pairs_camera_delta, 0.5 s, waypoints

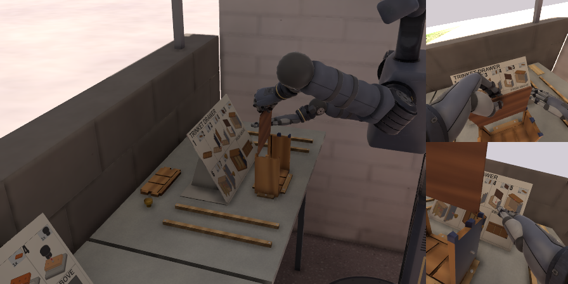R 252 -9 1874, -40 91 8, -90 -41 12, 28, tips 55 104 74, 26 141 100, 4 154 102, -18 144 97, -40 122 85. L 193 -120 1658, 8 56 83, 95 22 -24, 1, tips 14 -37 124, 22 -53 125, 5 -53 125, -10 -43 56, -21 -38 53. Base. Camera 946, -3 -89 -45

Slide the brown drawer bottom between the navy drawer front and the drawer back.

R: position x=+0 y=+0 z=+0 grip=+1 thumb thumb_x=+1 thumb_y=+0 thumb_z=+0 index index_x=+0 index_y=+3 index_z=-4 ring ring_x=+0 ring_y=+0 ring_z=+0 little little_x=+0 little_y=+0 little_z=+0 | L: position x=-1 y=+2 z=-2 rotation rx=+0.8 ry=+1.0 rz=-0.8 grip=-1 thumb thumb_x=+1 thumb_y=-17 thumb_z=-7 index index_x=-2 index_y=+11 index_z=-5 middle middle_x=+0 middle_y=+9 middle_z=-5 ring ring_x=+0 ring_y=+0 ring_z=+0 little little_x=+0 little_y=-1 little_z=+0
